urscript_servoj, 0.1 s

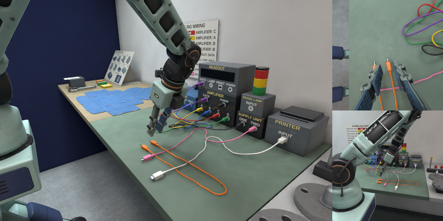R joints 65 48 61 111 -21 53 -94, 443 -27 71, -6 43 -90, 99 14 0, 28. Torso joints 304. Base. Camera 131 -537 355, 54 77 -35, 81 -58 -3
servoj([1.1303, 0.8402, 1.0701, 1.9401, -0.3635, 0.9188, -1.6436])
rq_move(203)
set_torso([0.304])
set_base([0.000, 0.000, 0.0000])

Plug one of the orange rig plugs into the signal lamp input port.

servoj([1.1261, 0.8390, 1.0641, 1.9437, -0.3669, 0.9097, -1.6372])
set_base([0.000, 0.000, 0.0002])
